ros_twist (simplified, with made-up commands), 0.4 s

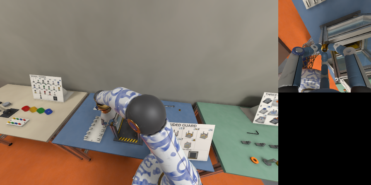R 323 407 261, 0 -1 -100, 65 -76 0, 20, tips 0 -18 146, 16 9 147, -16 9 147. Base. Camera 22 165 852, 73 12 -67, 16 -99 0

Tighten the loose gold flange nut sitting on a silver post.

twist: {linear: {x: 0.001, y: -0.003, z: 0.001}, angular: {x: 0.00, y: 0.03, z: 2.09}}
gripper: {position: 0.020}
thumb: {thumb_x: 0.000, thumb_y: 0.000, thumb_z: 0.000}
index: {index_x: 0.000, index_y: 0.000, index_z: 0.000}
middle: {middle_x: 0.000, middle_y: 0.000, middle_z: 0.000}
cmd_vel: {linear: {x: 0.000, y: 0.000}, angular: {z: 0.000}}
